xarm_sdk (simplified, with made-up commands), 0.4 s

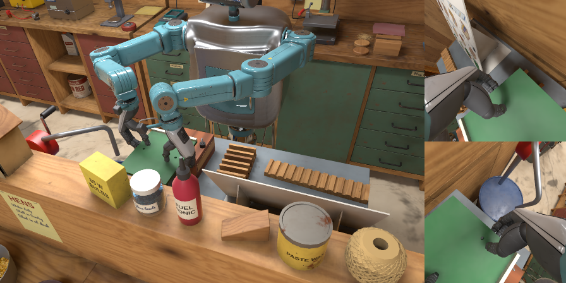R 526 -162 157, 1 59 -81, -2 -81 -59, 18, tips 15 31 124, 23 65 125, 6 63 125. L 576 -26 156, -2 -45 -89, -3 -89 45, 31, tips 15 -24 124, 24 -71 126, 7 -69 125. Base. Camera 1181 387 835, -70 -32 -64, -37 93 -6
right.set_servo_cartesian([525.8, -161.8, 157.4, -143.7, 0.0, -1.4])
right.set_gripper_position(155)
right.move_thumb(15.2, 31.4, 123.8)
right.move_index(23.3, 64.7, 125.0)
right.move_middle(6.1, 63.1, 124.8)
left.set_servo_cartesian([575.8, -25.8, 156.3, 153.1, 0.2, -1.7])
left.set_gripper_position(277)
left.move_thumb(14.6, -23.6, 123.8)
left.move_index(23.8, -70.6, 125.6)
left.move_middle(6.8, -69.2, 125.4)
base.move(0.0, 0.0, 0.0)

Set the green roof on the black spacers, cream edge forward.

right.set_servo_cartesian([524.8, -161.3, 158.1, -144.3, -0.1, -1.4])
right.set_gripper_position(23)
right.move_thumb(15.3, 38.2, 122.3)
right.move_index(22.5, 58.4, 123.2)
right.move_middle(5.9, 58.2, 122.8)
left.set_servo_cartesian([574.4, -25.5, 156.7, 153.8, -0.1, -1.7])
left.set_gripper_position(138)
left.move_thumb(15.5, -34.6, 121.8)
left.move_index(22.7, -62.8, 123.6)
left.move_middle(5.8, -63.3, 123.4)
base.move(-40.9, 37.5, -0.1)
